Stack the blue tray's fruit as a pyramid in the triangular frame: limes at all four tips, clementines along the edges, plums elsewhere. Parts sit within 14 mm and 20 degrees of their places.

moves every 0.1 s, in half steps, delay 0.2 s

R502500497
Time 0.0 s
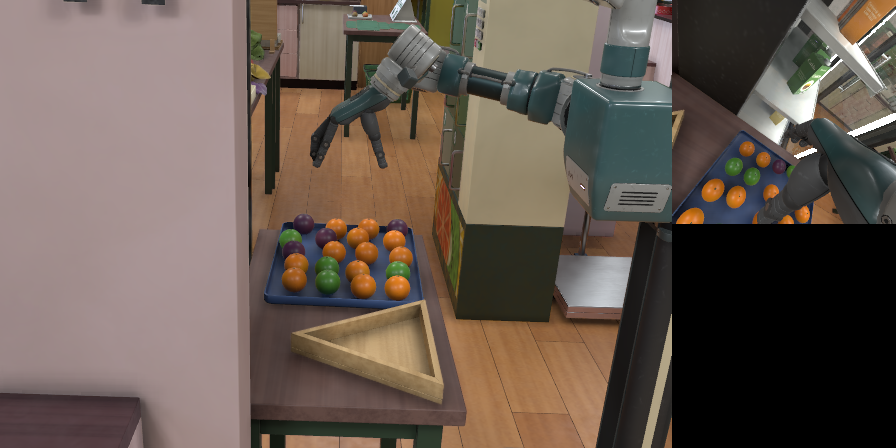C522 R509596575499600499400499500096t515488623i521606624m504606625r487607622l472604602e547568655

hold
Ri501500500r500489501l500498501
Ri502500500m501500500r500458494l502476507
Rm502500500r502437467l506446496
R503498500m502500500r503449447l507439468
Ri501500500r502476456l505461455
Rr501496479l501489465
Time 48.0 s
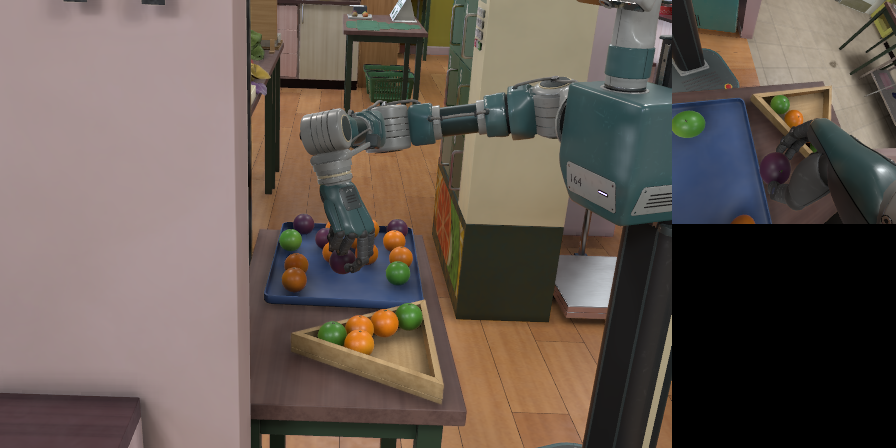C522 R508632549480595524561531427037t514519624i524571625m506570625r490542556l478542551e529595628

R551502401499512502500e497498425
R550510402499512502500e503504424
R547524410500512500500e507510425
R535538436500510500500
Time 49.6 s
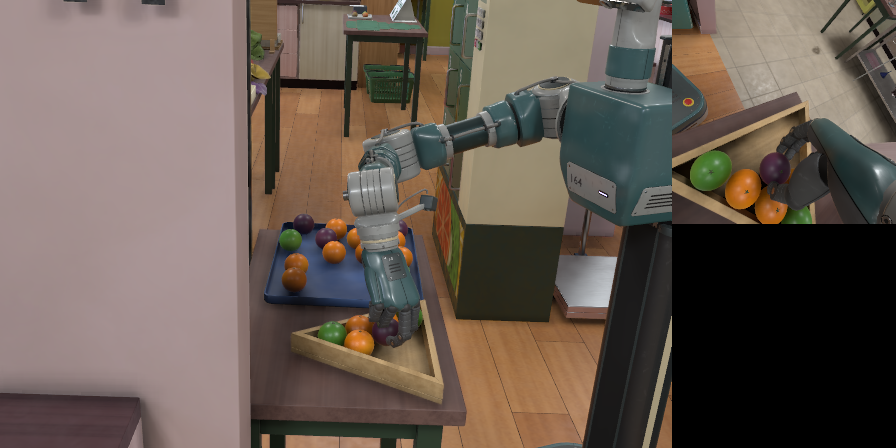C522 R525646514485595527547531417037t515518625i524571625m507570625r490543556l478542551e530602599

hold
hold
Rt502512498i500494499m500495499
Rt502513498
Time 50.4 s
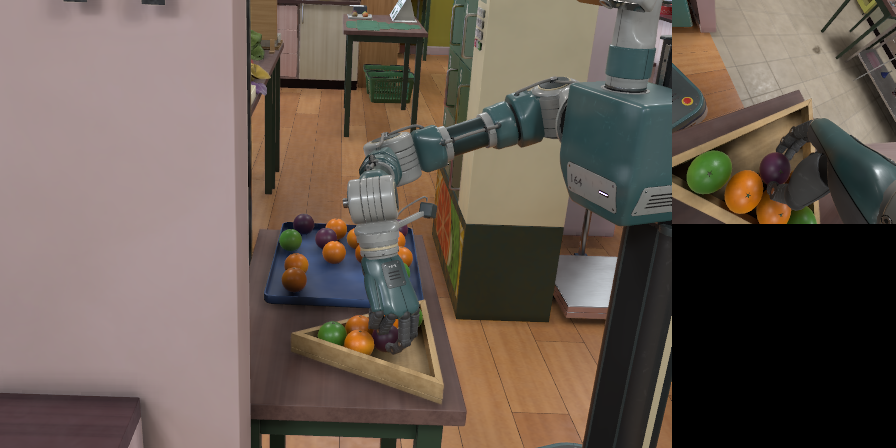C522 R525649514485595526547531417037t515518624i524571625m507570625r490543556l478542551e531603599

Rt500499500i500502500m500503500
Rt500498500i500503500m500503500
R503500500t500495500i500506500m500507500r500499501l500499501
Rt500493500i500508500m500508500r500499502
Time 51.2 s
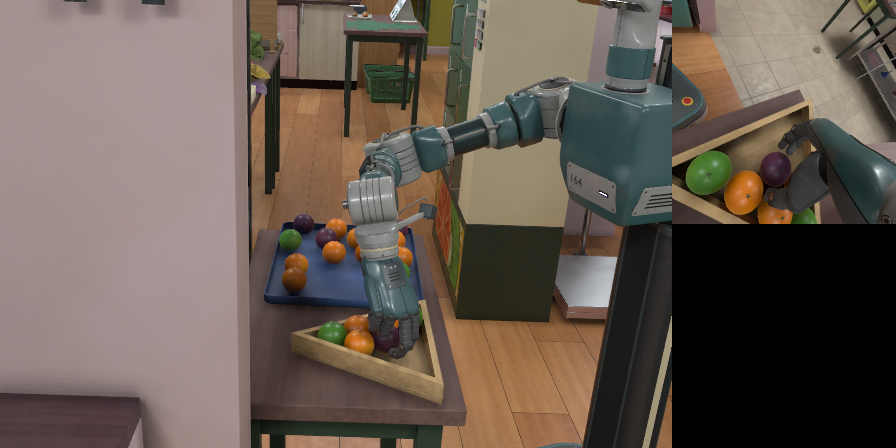C522 R525649514485595527547531417055t515510625i524581626m507580625r490541560l478540554e531603599

R504482495l501499504
R501464498502502501500
R494450508503504502500r500500501
R476444532506506502500
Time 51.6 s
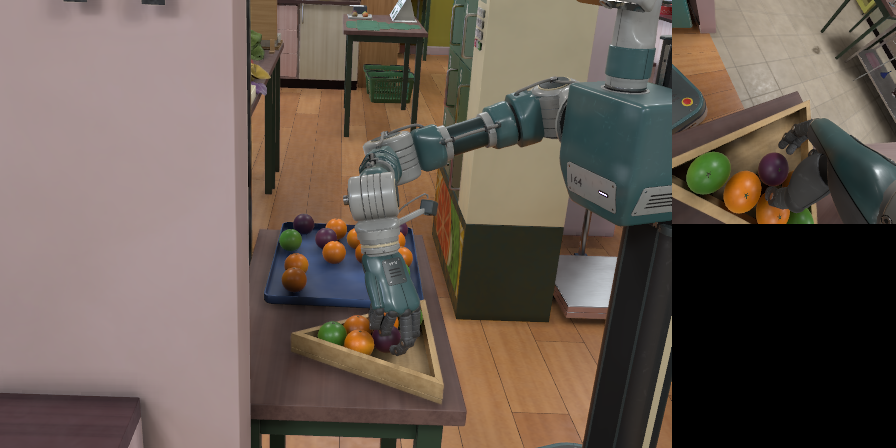C522 R525647513485595526547531417054t515512625i524581626m507581625r490540565l479539558e531603599

R456448557508506503500
R443468574508506503500e488472551
R438492581508508503500
R436504582509508505500
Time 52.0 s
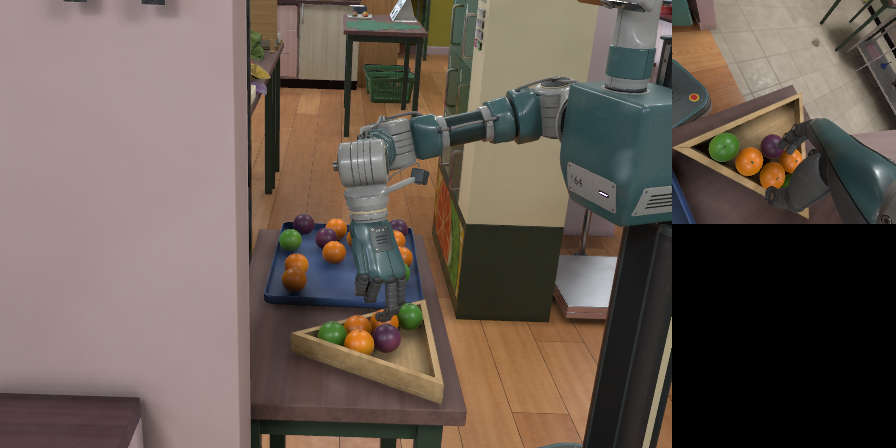C522 R519636520484594531544534417054t515512625i524581626m507581625r490540566l479539559e528597603

R436508582509508505500
R436508582509508505500
R436510582508508503500
R438512581508508503500
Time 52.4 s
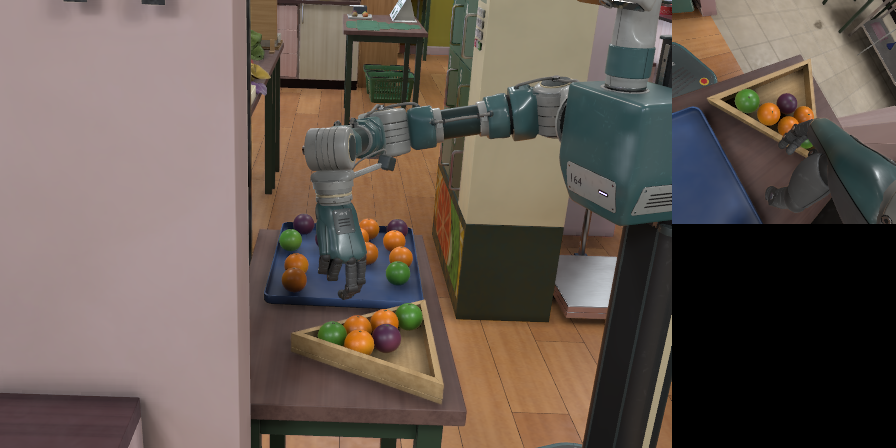C522 R503636541483591538537541417054t515512625i524581626m507581625r490540566l479539559e527594616

R439514579509506505500e502492534
R452522562508506503500e502494524
R468526541505504504500
R487518520
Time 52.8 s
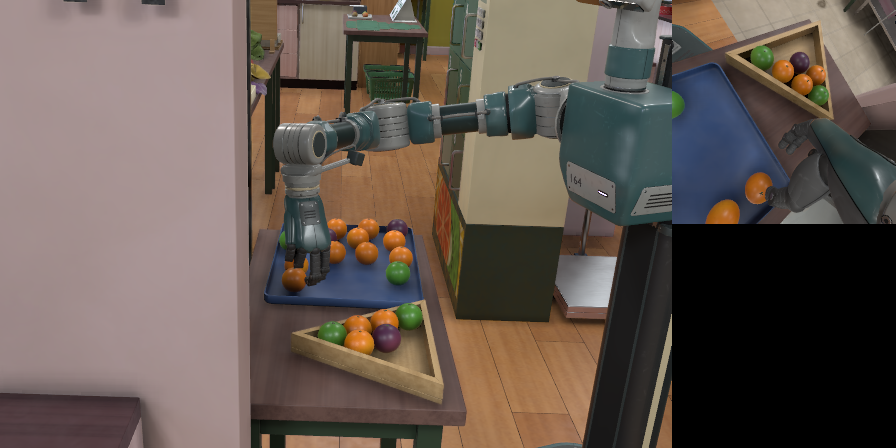C522 R489639559484588544531547417054t515512625i524581626m507581625r490540566l479539559e528593625

R498506506502500501500
hold
hold
R500522510t500503500i500497500m500497500
R497542520t500505500i500495500m500495500
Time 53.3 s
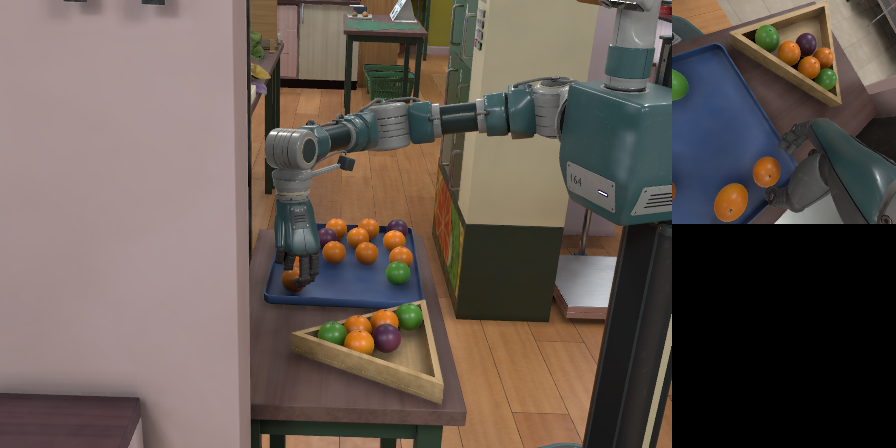C522 R486642563483587546530548418054t515512625i524581626m507581625r490540566l479539559e529594627

R496540522m500495500
R497524513t500505500i500495500m500495500
R500510503t500504500i500495500m500495500
R503504500t500504500i500494500m500495500
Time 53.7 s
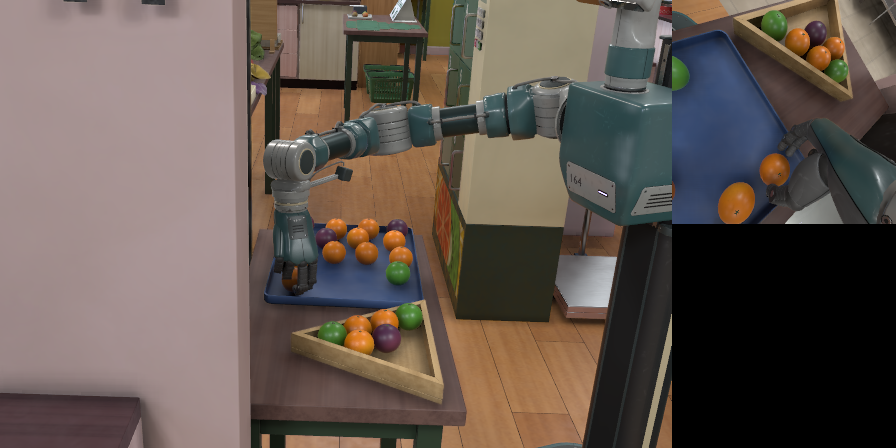C522 R485649567484587546530548418046t515516625i524577626m507577625r490540566l479539559e530597630

Rt500499500i500494500m500501500
R503500500i500494500
Rt501506499i500499499m500498499
R503498500t501512498i500498499m500496499r500500498l500501498
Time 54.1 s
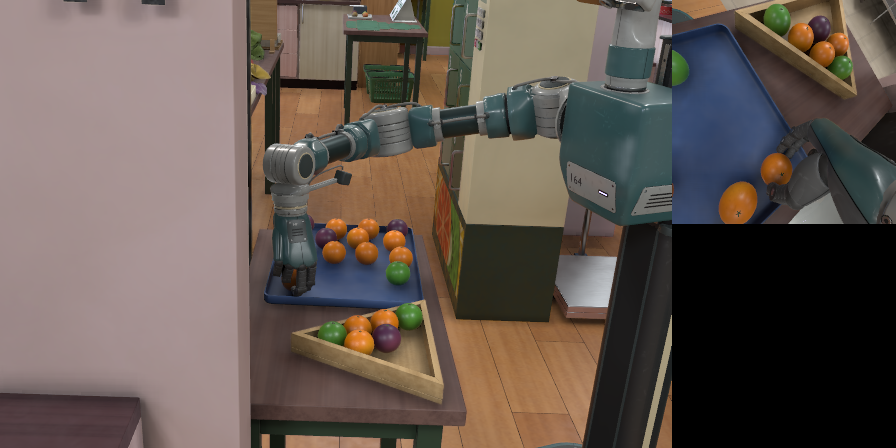C522 R485651567483587545530548418040t515517625i524572626m507572625r490540566l479539559e530597630

R503492500r500500497l501500497
R502484497t501509499l501500497
R508468493500502500500i499496499m499496499r500500497l501501497
R518456483i499495499r500500497l501500498
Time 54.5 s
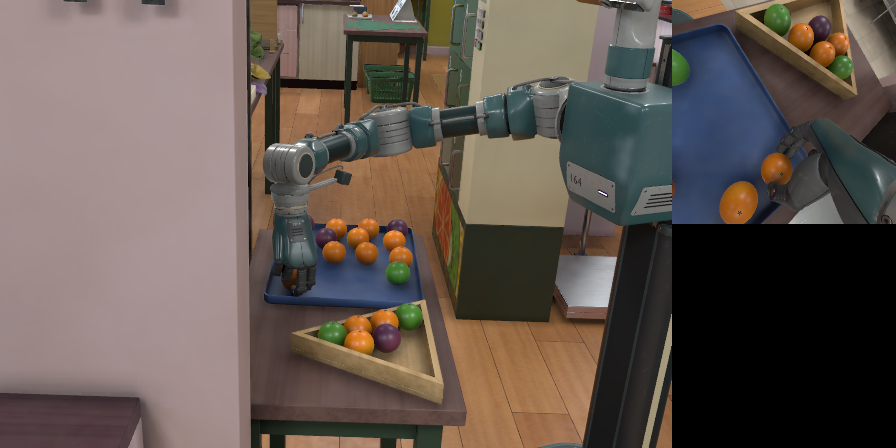C522 R485650567483587546530549418038t515518624i524572625m507572625r490540564l479539558e530597630

R537450465500504500500t500509499m500495499l500500498
R559452447500506500500t500510499m500495499r500500497l500500498
R573464435500508500500t501512498i499494499m500494499l500500498e494492475
R577476430500508500500r500501497l500501498e493492467
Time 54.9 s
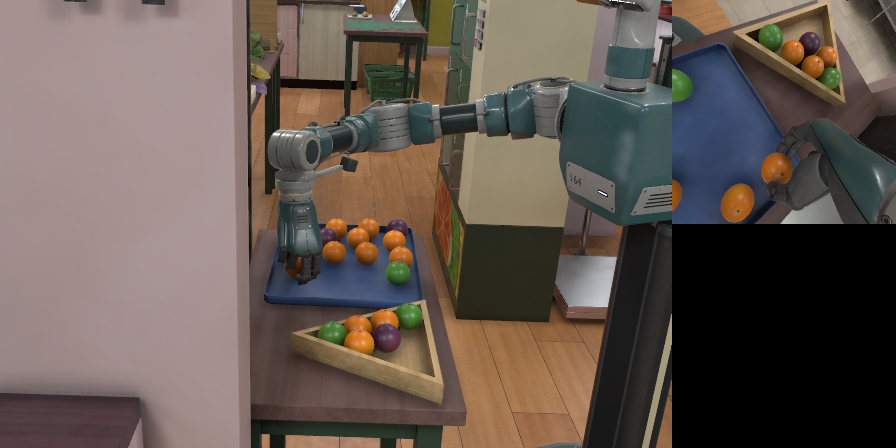C522 R487643565484587546529548417038t515518624i524572625m506572625r490540561l479540555e529594629

R577482430500506500500t501512498i499493499m500493498l500501498
R577484430500506500500r500501498
R577484430500506500500
R577484430500508500500
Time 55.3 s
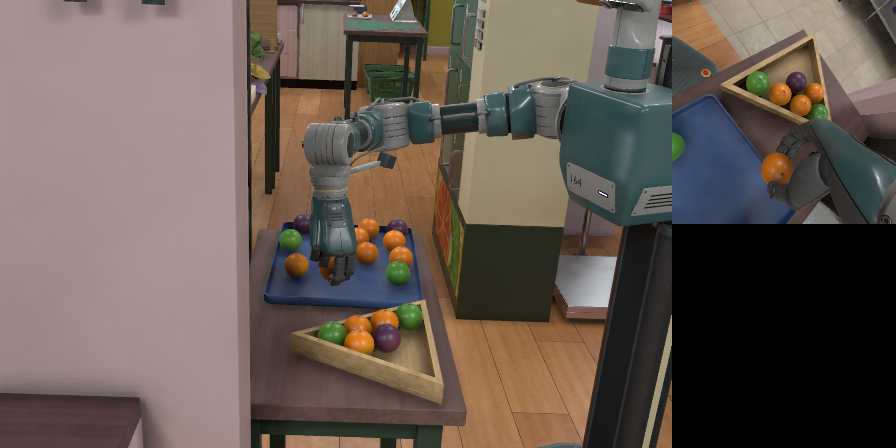C522 R503636551486588546524548416037t515519624i523571625m506572625r490540558l479540552e528593622

R577486430500508500500r500501499l500501499
R577490430500506500500
R574506433500506500500
R569524440500506500500t500512498r499502499e508510443
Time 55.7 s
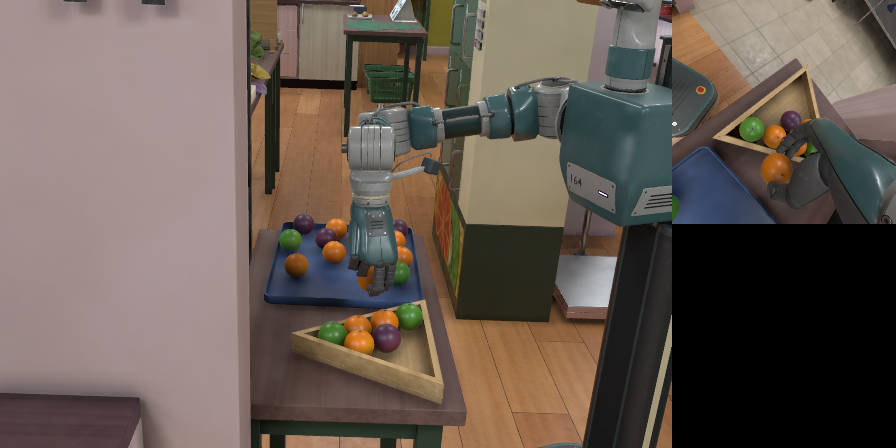C522 R519633536489588547520548415037t515519624i523571626m506571625r490541557l478541551e527593611

R547540458500506500500
R524546478
R511530493
hold
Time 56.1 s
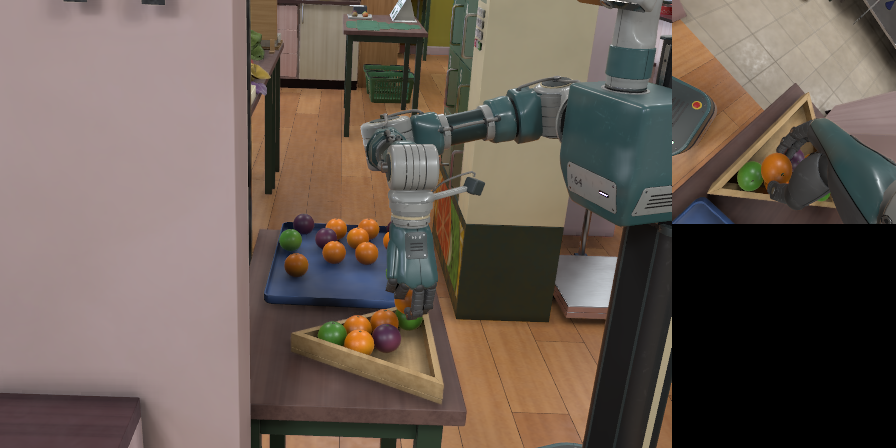C522 R535637521491587548516549414037t515519624i523571626m506571625r490543556l478542551e529595599

R502500501
hold
hold
hold
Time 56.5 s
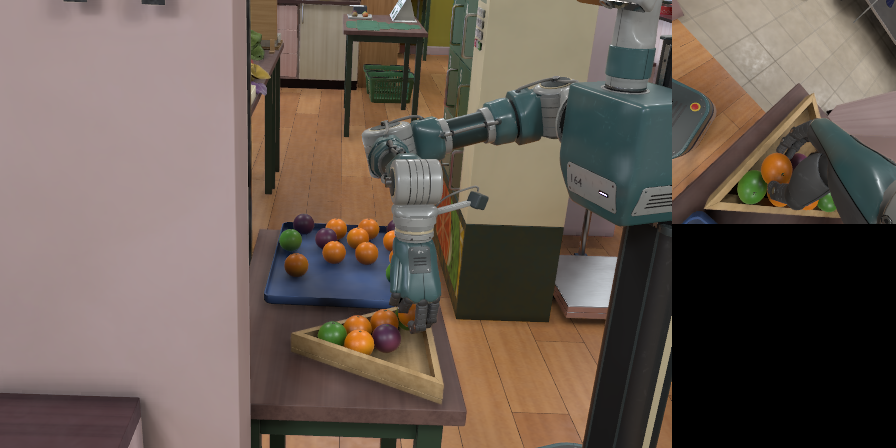C522 R536641520492587548515548414037t515519624i523571626m506571625r490543555l478542551e529598599

R501512496
R501524493
R502522494
R502510497
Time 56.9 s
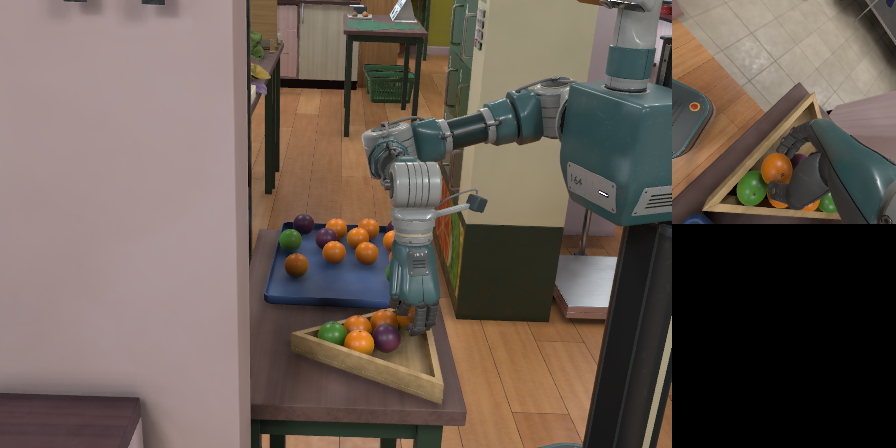C522 R535643520492588548515548414037t515519624i523571626m506571625r490543555l478542551e529598599

R503504500
hold
hold
hold
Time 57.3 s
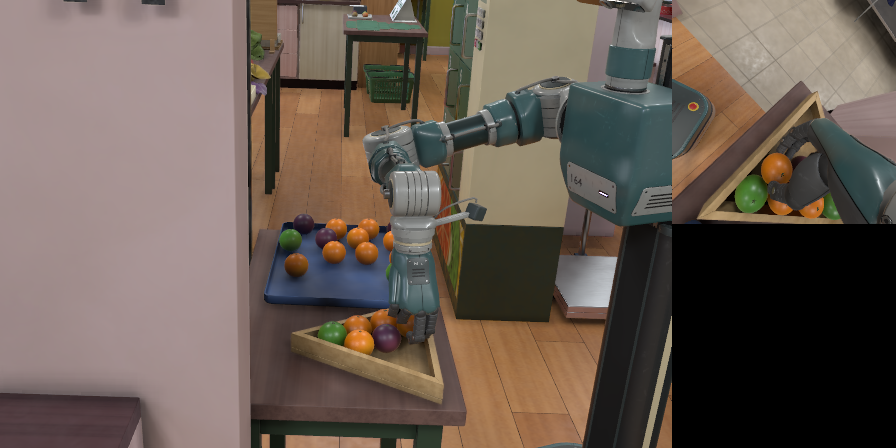C522 R535646520492588548515548414037t515519624i523571626m506571625r490543555l478542550e530600598

Rt500506499i500497499m500497499
Rt500499500i500499500m500499500
Ri500501500m500501500
Rt500499500i500502500m500502500
Rt500499500i500503500m500503500
Rt500496500i500507500m500506500r500499502l500499501
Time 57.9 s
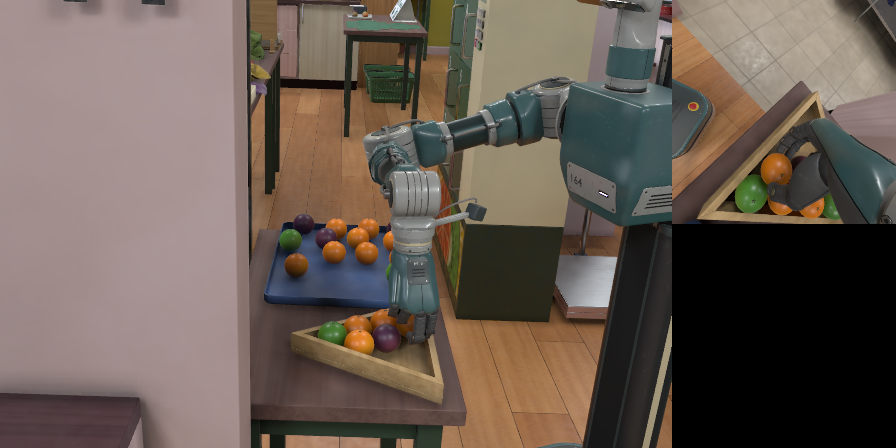C522 R535646520492588548515548414040t514517624i524572626m506572625r490543555l478542550e530600598

Rt500494500i500508500m500508500r501496503l501498505
Rt501496500r500499505l500499504
Rr500499504l501498504
Rr500500506l501499504
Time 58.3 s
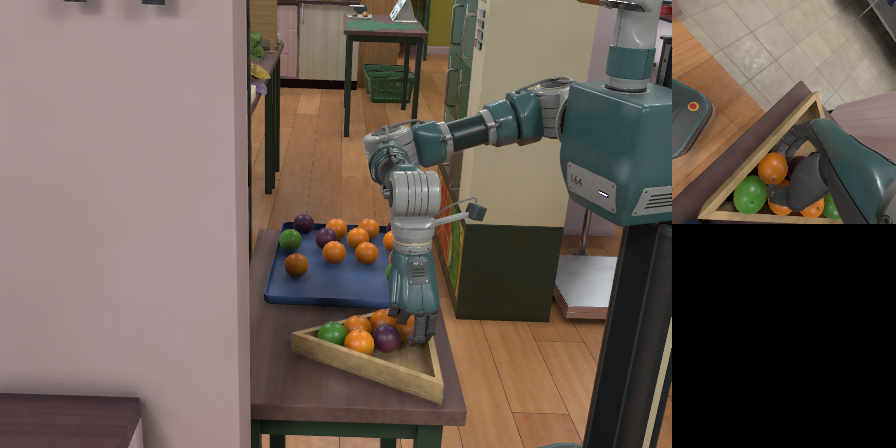C522 R535646520492588548515548414049t514514624i524578626m507578625r490542557l478541552e530600598

R503494500r500499505l501499504
R503486500r500500504
R499472502500498500500r500500502
R495456506500494500500l500500501
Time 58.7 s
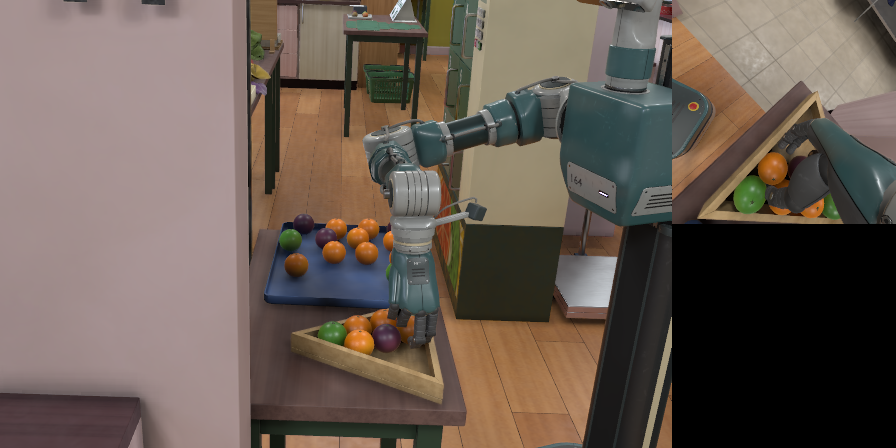C522 R535645520492588548515548414054t515512624i524581625m507581625r490540564l479539558e530600598

R482450527500488500500
R463458555498482499500
R445472574498478499500
R439492582498478499500
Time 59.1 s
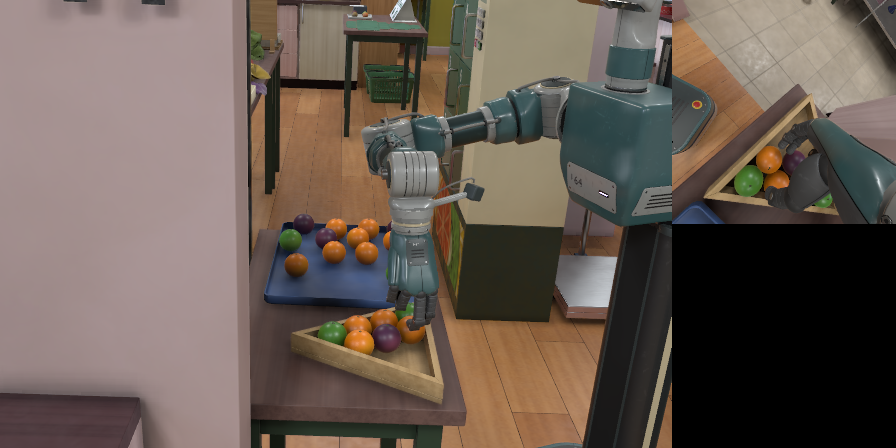C522 R533637522489588547520548415054t515512624i524581625m507581625r490540566l478539559e529596600

R439506582498478499500e499494580
R438510584498476499500
R438510584498476499500
R440510585498478499500
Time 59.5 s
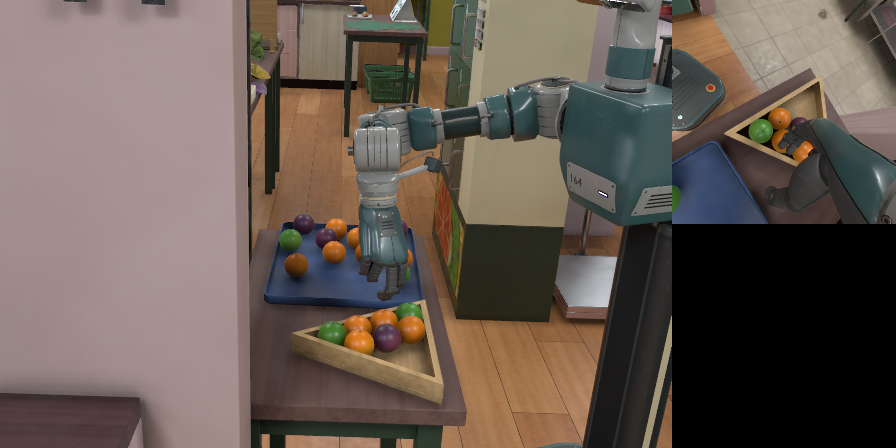C522 R522634537483589543532547417054t515512624i524581625m507581625r490540566l478539559e527594617

R438510584500478500500
R438510584500476500500
R438512584498476499500
R438512584498478499500
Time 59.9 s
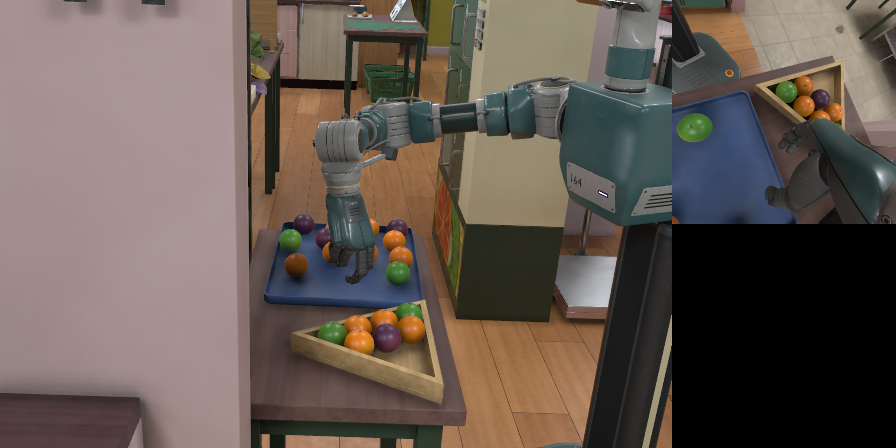C522 R506637558476589538548545425054t515512624i524581625m507581625r490540566l478539560e530594632

R445514574498480499500
R459516557500484500500
R475514536500490500500
R492506514
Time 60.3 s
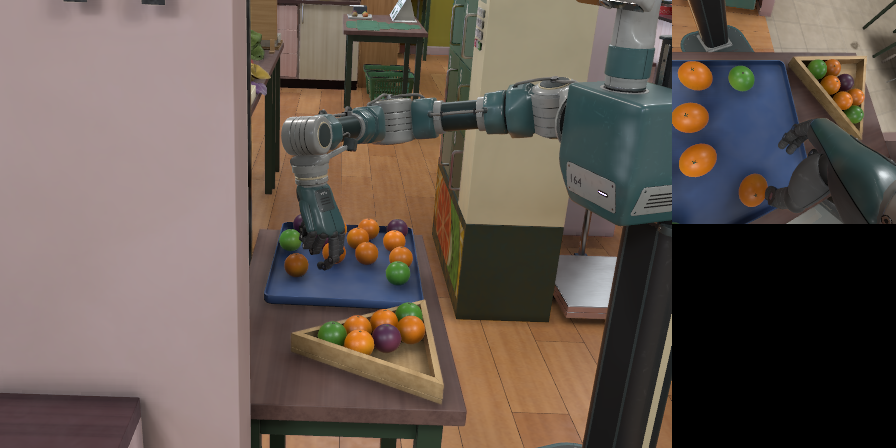C522 R492640576471590532560543433054t515512624i524581625m507581625r490540566l478539560e533594642

hold
hold
hold
R516496479502504501500e496494492
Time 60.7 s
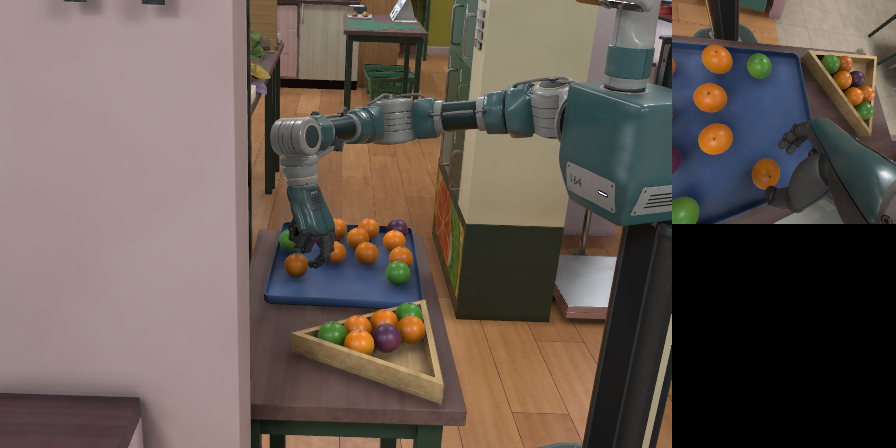C522 R489642581470590531563543436054t515512624i524581625m507581625r490540566l478539560e533595643

R533492454502510501500e494494485
R550488432502518501500
R561486418502524501500
R564484413502526501500
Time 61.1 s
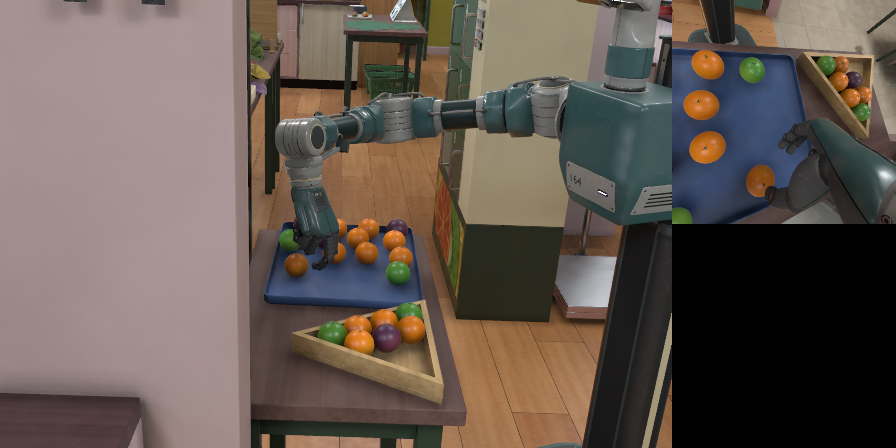C522 R491642578470590532562544435054t515512624i524581625m507581625r490540566l478539560e533594642

R566484412502526501500
R564484413502528501500
R564486413500528500500
R564486413500526500500e490496434
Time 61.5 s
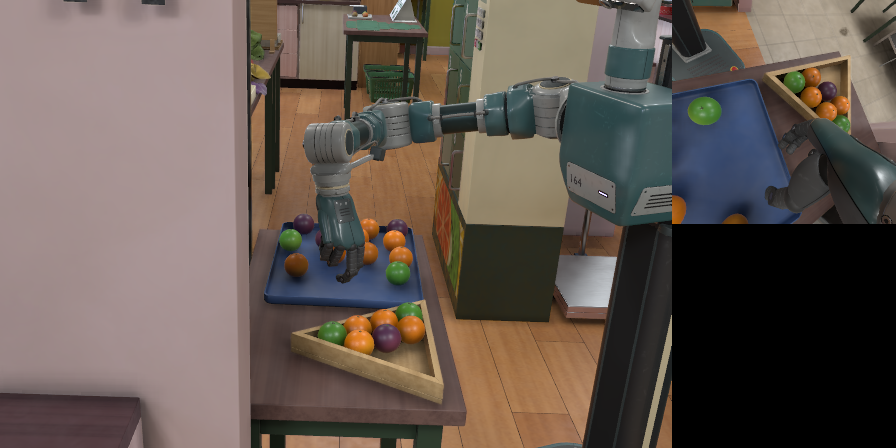C522 R503639561476589538549545425054t515512624i524581625m507581625r490540566l478539560e530595632

R566486412502526501500e493492431
R566486412500526503500
R564488413500526503500
R563498415502528501500
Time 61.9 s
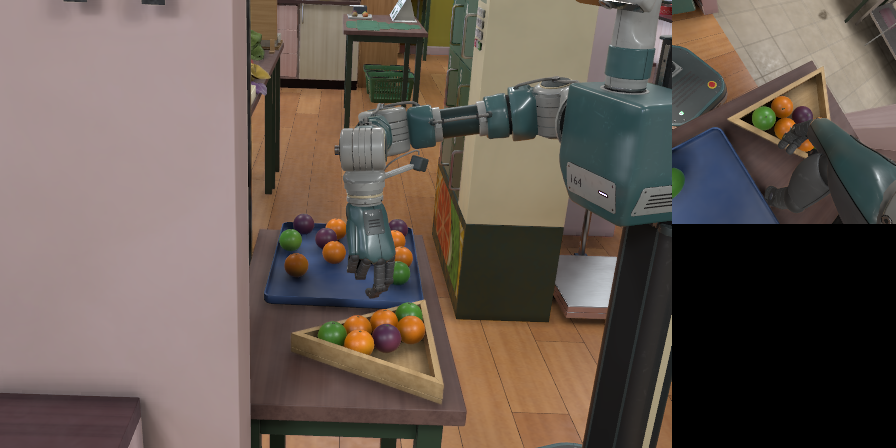C522 R519635539485589543531546417054t515512624i524581625m507581625r490540566l478539560e527594617

R561510418500526500500
R545528441500520500500
R526540467500514500500
R510528487500508500500
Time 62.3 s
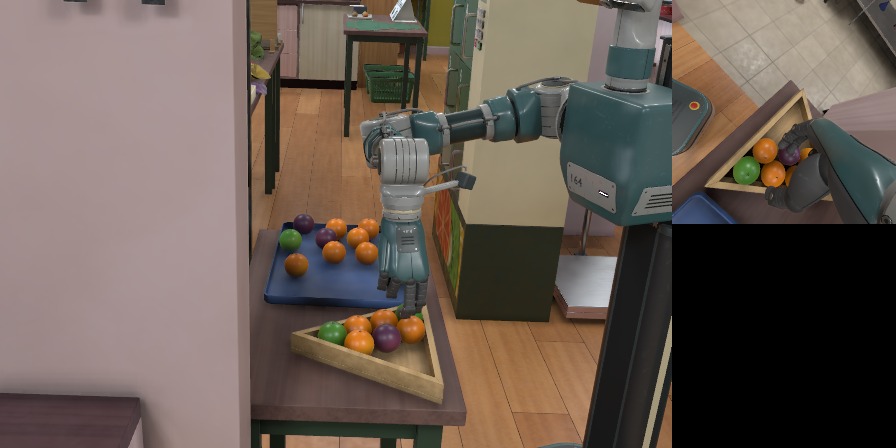C522 R531635523492588546515547413054t515512624i524581625m507581625r490540566l478539560e528595600

R505510496
hold
hold
R502512504t500503500i500497500m500497500
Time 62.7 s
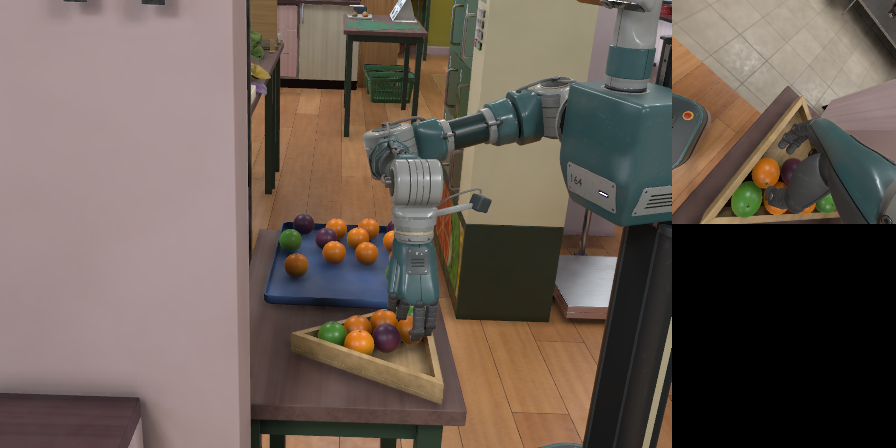C522 R536641516496588547507547412054t515512624i524581625m507581625r490540566l478539560e530598596

R501526508i500499500m500499500
R501530511t500507500i500497500m500497500r500500499l501501499
R501524511t500504500i500497500m500497500r500500501l501500500
R501520511r499500500
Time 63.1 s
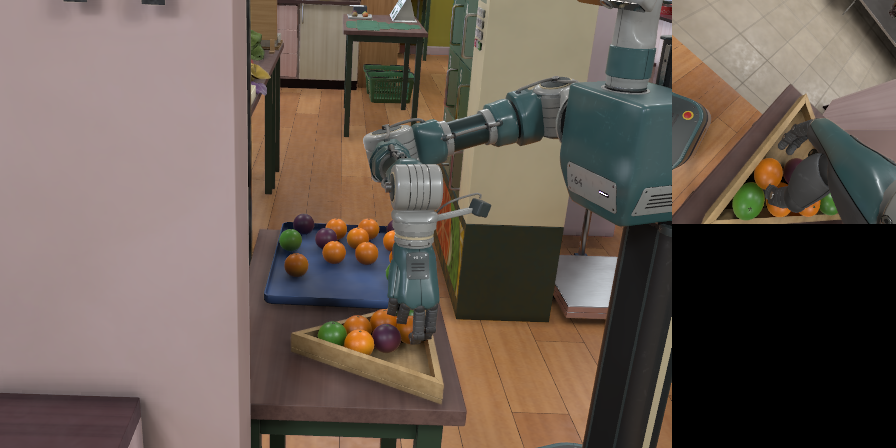C522 R536644517496588547508547412051t515514624i524579626m507580625r490540566l478539560e530599597

R501516508r500500501e499502512
R502512507
R502510504
hold
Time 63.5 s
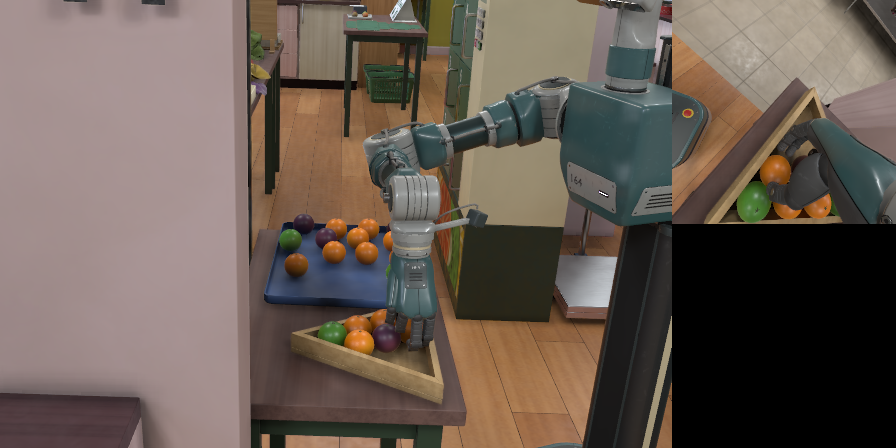C522 R536648520496588547508547412045t515517625i524577626m506577625r490540566l479539560e530601600

hold
hold
R502500501i500495500m500495500
R503500502
R503500502t499500500i500495500m499500500
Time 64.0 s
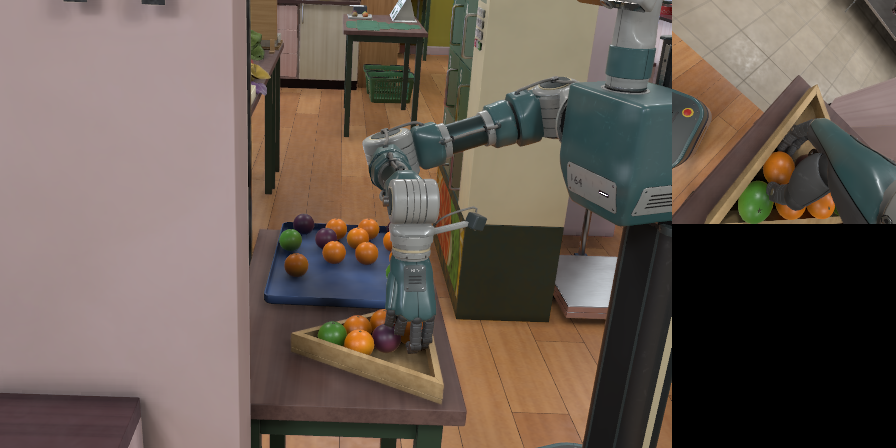C522 R536650520496588547507547412044t515517625i524576626m506577625r490540566l479539560e530602600

Rt500503499i500499499m500499499
Rt500510498i500496499m500495498r500500498l500501498
R502500501t501516497i499493498m500491497r500500497l500500497
Rt501518497i499491499m500491498
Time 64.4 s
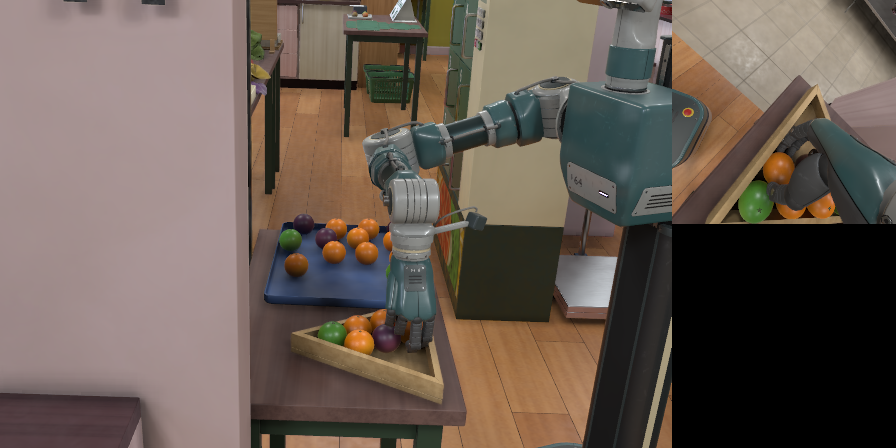C522 R536650521496588547508547412042t515517624i524573626m506575625r490540566l479539560e530602601

Rr500500497l501500497
R503496500m500491498r500500497
R501490498l501501498
R501482498i499491498r500500497l500500498
